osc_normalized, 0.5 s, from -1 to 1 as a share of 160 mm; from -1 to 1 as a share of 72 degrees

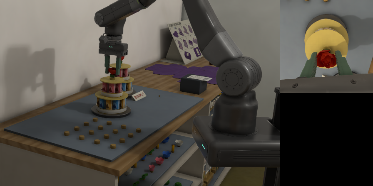R 456 -418 189, 0 0 -100, 90 -44 0, 36. Base. Camera 524 1281 595, -11 -95 -28, -99 9 5

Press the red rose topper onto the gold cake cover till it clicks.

[0.002, -0.001, 0.028, -0.005, 0.001, 0.000, -0.02, 0.000, 0.000, 0.000]
